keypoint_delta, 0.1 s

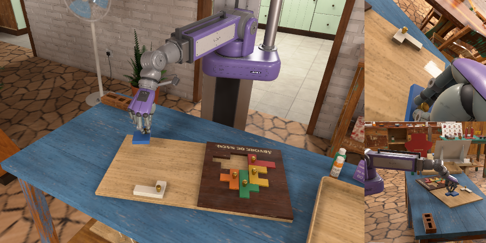R -106 572 839, 0 100 0, -29 0 -96, 6, tips 15 35 122, 24 53 121, 7 59 123, -8 29 65, -17 31 57. Camera 661, 1 54 84, 100 -3 0

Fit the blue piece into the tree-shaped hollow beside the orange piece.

R504499499498499495502499506t500508497i499498499m499495498r500500499l501500501
